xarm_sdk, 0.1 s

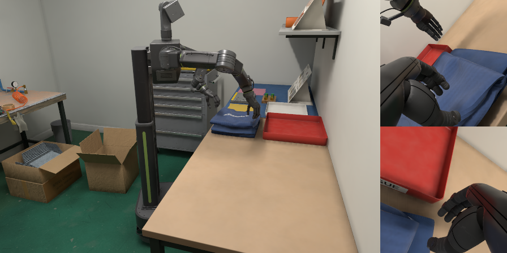R 545 -163 936, -19 15 -97, 74 -63 -25, 33, tips 12 17 105, 18 62 106, 3 62 105, -11 63 102, -23 65 92. L 336 43 931, 19 -16 -97, -74 62 -25, 34, tips 13 -16 104, 18 -63 105, 3 -62 105, -11 -63 102, -23 -65 92. Base. Camera 139 -1720 1496, 2 93 -37, 100 -3 -2
right.set_servo_cartesian([545.1, -162.7, 936.1, -165.7, 0.4, 49.8])
right.set_gripper_position(349)
right.move_thumb(12.0, 16.6, 104.6)
right.move_index(17.7, 62.3, 105.5)
right.move_middle(3.2, 62.3, 105.4)
right.move_ring(-10.5, 62.7, 102.4)
right.move_little(-23.2, 64.5, 91.9)
left.set_servo_cartesian([336.4, 42.8, 931.2, -165.6, -0.2, -129.9])
left.set_gripper_position(358)
left.move_thumb(12.9, -16.1, 104.4)
left.move_index(18.1, -62.8, 105.4)
left.move_middle(3.2, -62.4, 105.3)
left.move_ring(-10.7, -62.9, 102.1)
left.move_little(-23.4, -64.9, 91.8)
base.move(0.0, 0.0, 0.0)

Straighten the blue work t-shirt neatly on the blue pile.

right.set_servo_cartesian([544.3, -162.9, 936.5, -166.1, 0.0, 50.5])
right.set_gripper_position(351)
right.move_thumb(12.2, 17.0, 104.6)
right.move_index(17.7, 61.6, 105.5)
right.move_middle(3.2, 62.1, 105.4)
right.move_ring(-10.5, 62.6, 102.4)
right.move_little(-23.2, 64.6, 91.8)
left.set_servo_cartesian([335.9, 41.8, 931.2, -165.7, 0.2, -130.4])
left.set_gripper_position(359)
left.move_thumb(13.0, -15.9, 104.4)
left.move_index(18.0, -62.9, 105.4)
left.move_little(-23.4, -64.4, 91.8)
